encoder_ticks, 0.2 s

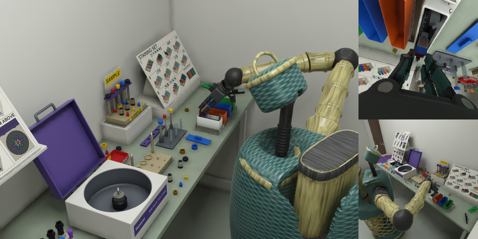R joints 145 64 42 128 -95 -50 40, 680 -268 919, 56 22 -80, -39 92 -2, 25. Torso joints 432. Base. Camera -598 977 1922, 66 -55 -52, -65 -76 -2
3701,2771,2528,3504,972,1477,2507,25,432,0,0,2048

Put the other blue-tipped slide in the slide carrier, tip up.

3698,2772,2524,3505,964,1481,2510,22,432,0,0,2048
